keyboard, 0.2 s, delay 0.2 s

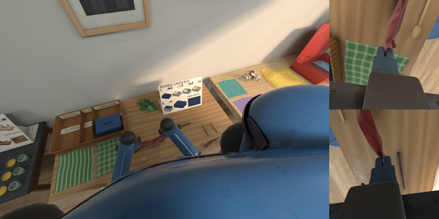R 2 774 269, -5 99 12, -34 -13 93, 2. L -196 774 195, -5 99 13, 34 14 -93, 2. Base. Camera 1726, 0 85 52, 100 0 0

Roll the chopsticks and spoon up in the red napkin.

R> a4 f16 w10 k1 x1 L> a3 f16 w11 k1 x2
